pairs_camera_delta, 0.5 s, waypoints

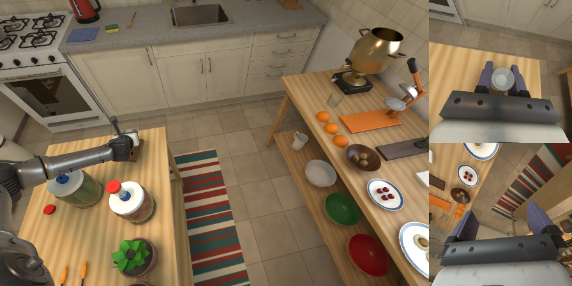R 623 153 317, -1 51 86, -54 72 -44, 94. L -387 -40 858, -17 -38 91, 98 -17 11, 31. Base. Camera 777, 0 -56 -83

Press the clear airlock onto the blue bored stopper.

R: position x=+0 y=+0 z=+0 | L: position x=-25 y=-20 z=-104 rotation rx=-0.3 ry=+2.2 rz=+3.2 grip=-31 | base forward=+0 left=+0 turn_left=+0.0
